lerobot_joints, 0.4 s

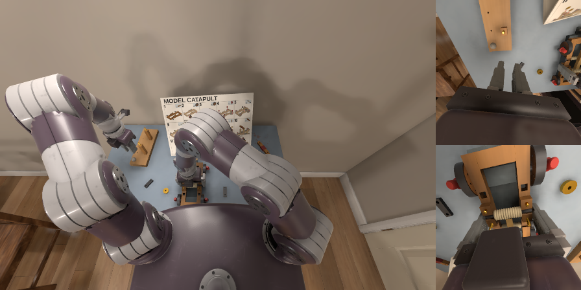R joints -53 45 23 96 -1 16 -127, 295 118 37, 1 0 -100, 0 100 0, 94. L joints 29 16 36 90 1 37 132, 398 372 171, 0 -1 -100, -33 -94 1, 21. Torso joints 745. Base. Head 0 57. Camera 12 2 807, 54 0 -84, 0 -100 0
{"right_j1.pos": -52.6, "right_j2.pos": 44.7, "right_j3.pos": 22.6, "right_j4.pos": 95.9, "right_j5.pos": -0.5, "right_j6.pos": 16.3, "right_j7.pos": -127.1, "right_grip.pos": 100, "left_j1.pos": 28.5, "left_j2.pos": 16.2, "left_j3.pos": 36.2, "left_j4.pos": 90.3, "left_j5.pos": 0.6, "left_j6.pos": 37.4, "left_j7.pos": 131.7, "left_grip.pos": 22, "t1.pos": 744.5, "forward.pos": 0.0, "left.pos": 0.0, "turn_left.pos": 0.0, "pan.pos": 0.0, "tilt.pos": 57.4}

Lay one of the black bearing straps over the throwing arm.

{"right_j1.pos": -52.5, "right_j2.pos": 43.7, "right_j3.pos": 22.3, "right_j4.pos": 96.5, "right_j5.pos": -0.5, "right_j6.pos": 17.0, "right_j7.pos": -127.3, "right_grip.pos": 100, "left_j1.pos": 28.5, "left_j2.pos": 16.2, "left_j3.pos": 36.2, "left_j4.pos": 90.3, "left_j5.pos": 0.6, "left_j6.pos": 37.4, "left_j7.pos": 131.7, "left_grip.pos": 22, "t1.pos": 744.5, "forward.pos": 0.2, "left.pos": -0.1, "turn_left.pos": 0.0, "pan.pos": 0.0, "tilt.pos": 57.4}
